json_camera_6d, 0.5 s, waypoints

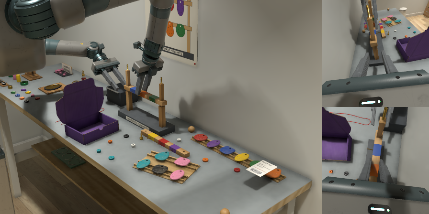R -87 -69 1872, -24 72 65, 77 -27 58, 25. L -186 -96 1990, 57 71 -41, -76 27 -59, 42. Base. Camera 826, -2 -92 -40
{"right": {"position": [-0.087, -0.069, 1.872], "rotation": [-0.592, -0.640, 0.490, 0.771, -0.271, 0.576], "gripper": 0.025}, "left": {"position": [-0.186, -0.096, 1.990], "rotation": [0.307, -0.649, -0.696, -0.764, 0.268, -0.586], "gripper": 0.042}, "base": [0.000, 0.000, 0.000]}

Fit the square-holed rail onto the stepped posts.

{"right": {"position": [-0.087, -0.062, 1.875], "rotation": [-0.592, -0.639, 0.491, 0.771, -0.272, 0.576], "gripper": 0.017}, "left": {"position": [-0.186, -0.096, 1.990], "rotation": [0.307, -0.649, -0.696, -0.765, 0.267, -0.587], "gripper": 0.042}, "base": [0.000, 0.000, 0.000]}
